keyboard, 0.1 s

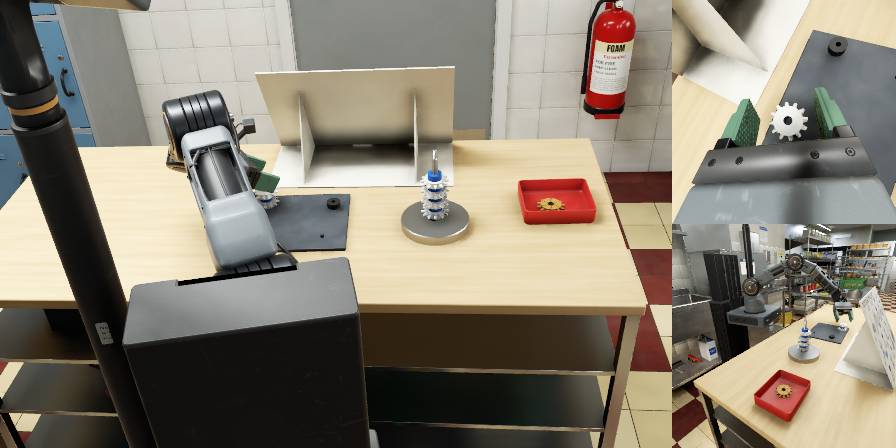R -220 827 1376, 73 57 37, 45 0 -89, 68. Base. Camera 1747, -5 57 82, 100 8 0

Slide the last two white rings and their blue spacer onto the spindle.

> f12
